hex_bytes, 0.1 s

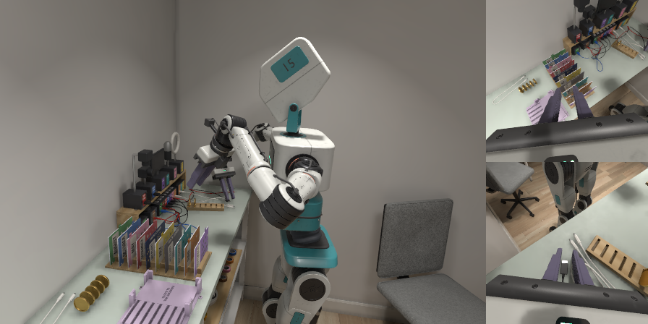R -33 732 1736, 32 82 -48, -83 0 -55, 26. L -137 398 1053, -47 82 33, 58 0 81, 30. Base. Camera 767, 2 29 96, 100 -5 0

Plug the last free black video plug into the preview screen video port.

7EF7F98118087F07E2CC5800800800800800800C3D800800800
